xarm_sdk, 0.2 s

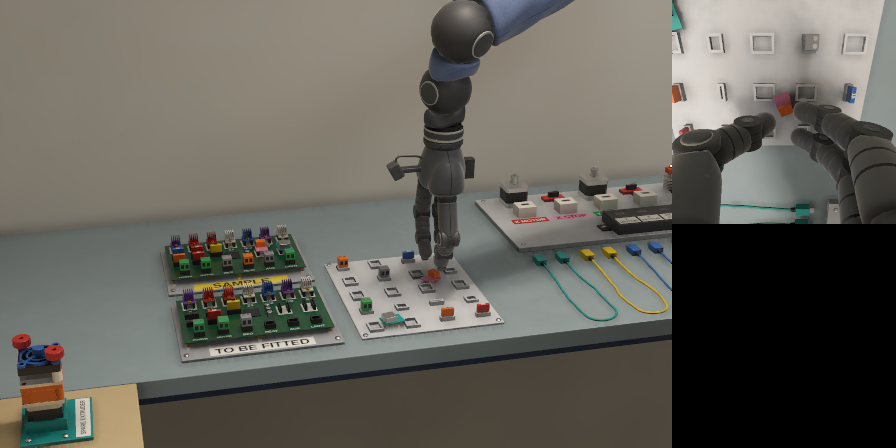R 707 -210 53, 2 0 -100, 65 -76 1, 16, tips 0 -20 177, 15 19 178, -15 18 178. Base. Camera 5 1235 774, 48 -78 -39, -85 -52 -1
arm.set_servo_cartesian([706.5, -209.5, 52.8, 179.2, -0.7, 40.9])
arm.set_gripper_position(91)
arm.move_thumb(0.0, -20.2, 176.6)
arm.move_index(15.2, 18.9, 178.2)
arm.move_middle(-15.2, 18.4, 177.9)
base.move(0.0, 0.0, 0.0)

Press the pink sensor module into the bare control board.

arm.set_servo_cartesian([705.6, -210.8, 41.4, 178.6, -0.8, 40.4])
arm.set_gripper_position(89)
arm.move_thumb(0.0, -20.3, 176.6)
arm.move_index(15.2, 18.7, 178.3)
arm.move_middle(-15.2, 18.5, 177.9)
base.move(0.1, 0.0, 0.0)
